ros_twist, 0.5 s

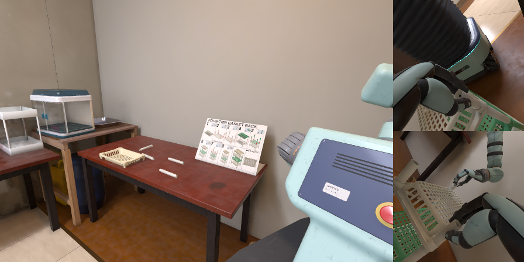R 423 -112 342, 14 38 -91, 36 84 40, 11, tips 13 26 104, 19 50 106, 6 49 105. L 504 164 349, -11 -1 -99, 92 37 -11, 8, tips 13 -28 104, 21 -48 105, 4 -50 105. Base. Camera -461 -132 1109, 50 83 -24, 86 -51 2

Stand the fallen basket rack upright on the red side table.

right_twist: {linear: {x: 0.000, y: 0.000, z: 0.013}, angular: {x: 0.00, y: 0.00, z: 0.00}}
right_gripper: {position: 0.000}
right_thumb: {thumb_x: 0.000, thumb_y: -0.010, thumb_z: 0.006}
right_index: {index_x: 0.002, index_y: 0.007, index_z: 0.001}
right_middle: {middle_x: 0.000, middle_y: 0.006, middle_z: 0.004}
left_twist: {linear: {x: -0.001, y: 0.001, z: 0.013}, angular: {x: 0.00, y: 0.00, z: 0.00}}
left_gripper: {position: 0.000}
left_thumb: {thumb_x: 0.000, thumb_y: 0.000, thumb_z: 0.000}
left_index: {index_x: 0.000, index_y: 0.000, index_z: 0.000}
left_middle: {middle_x: 0.000, middle_y: 0.000, middle_z: 0.000}
cmd_vel: {linear: {x: 0.000, y: 0.000}, angular: {z: 0.000}}
